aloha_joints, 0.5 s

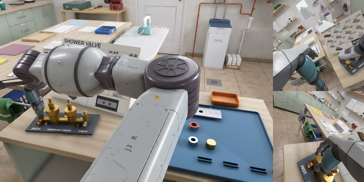R joints 137 19 -96 102 72 -59 50, 728 191 70, 0 0 -100, 75 66 0, 28, tips 21 31 153, 35 81 154, 9 79 154. L joints 133 67 -57 113 81 -98 42, 674 348 314, 0 0 -100, -100 0 0, 119, tips 21 14 152, 30 -130 154, 6 -130 154. Torso joints 273. Camera 165 -341 547, 84 19 -51, 22 -98 -1
[2.314, 1.165, -1.003, 1.976, 1.408, -1.710, 0.741, 1.00, 0.021, 0.014, 0.152, 0.030, -0.130, 0.154, 0.006, -0.130, 0.154, 2.397, 0.327, -1.683, 1.772, 1.263, -1.023, 0.865, 0.23, 0.021, 0.031, 0.153, 0.035, 0.081, 0.154, 0.009, 0.079, 0.154, 0.273]

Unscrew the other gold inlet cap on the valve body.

[2.315, 1.164, -1.002, 1.975, 1.408, -1.711, 0.740, 1.00, 0.021, 0.014, 0.152, 0.030, -0.130, 0.154, 0.006, -0.130, 0.154, 2.451, 0.137, -1.721, 1.725, 1.162, -1.571, 1.809, 0.25, 0.022, 0.031, 0.153, 0.034, 0.083, 0.154, 0.009, 0.082, 0.154, 0.273]
